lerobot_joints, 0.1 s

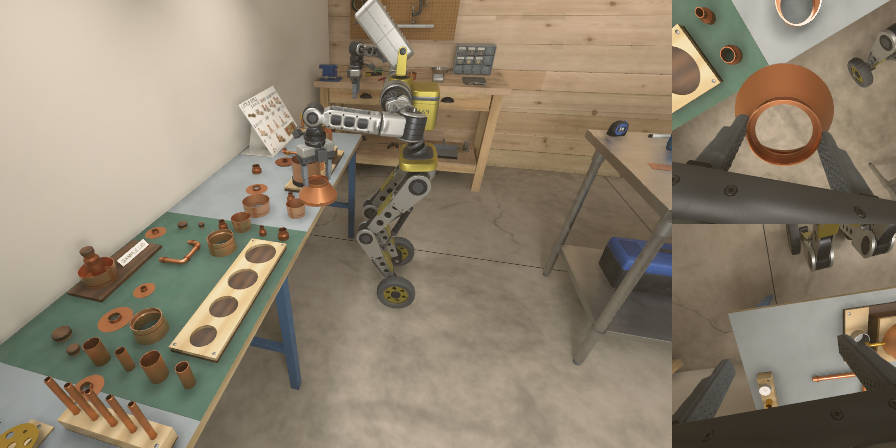R joints -4 101 31 135 -63 101 -129, 263 -306 278, 0 0 -100, 0 100 0, 110. L joints 71 105 -63 97 -84 97 -54, 278 569 217, 0 0 -100, -74 -68 0, 74. Torso joints 365. Base. Camera 35 1530 720, 15 -81 -57, -98 -18 -2
{"right_j1.pos": -4.0, "right_j2.pos": 100.6, "right_j3.pos": 31.3, "right_j4.pos": 134.7, "right_j5.pos": -62.9, "right_j6.pos": 101.0, "right_j7.pos": -129.2, "right_grip.pos": 100, "left_j1.pos": 70.9, "left_j2.pos": 104.9, "left_j3.pos": -63.3, "left_j4.pos": 96.7, "left_j5.pos": -84.4, "left_j6.pos": 97.4, "left_j7.pos": -54.2, "left_grip.pos": 67, "t1.pos": 365.1, "forward.pos": 0.0, "left.pos": 0.0, "turn_left.pos": 0.0}

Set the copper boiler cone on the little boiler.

{"right_j1.pos": -4.0, "right_j2.pos": 100.5, "right_j3.pos": 31.3, "right_j4.pos": 134.8, "right_j5.pos": -63.0, "right_j6.pos": 101.0, "right_j7.pos": -129.2, "right_grip.pos": 100, "left_j1.pos": 70.9, "left_j2.pos": 104.8, "left_j3.pos": -63.2, "left_j4.pos": 96.6, "left_j5.pos": -84.5, "left_j6.pos": 97.6, "left_j7.pos": -54.2, "left_grip.pos": 54, "t1.pos": 365.2, "forward.pos": -3.7, "left.pos": -0.8, "turn_left.pos": 5.8}
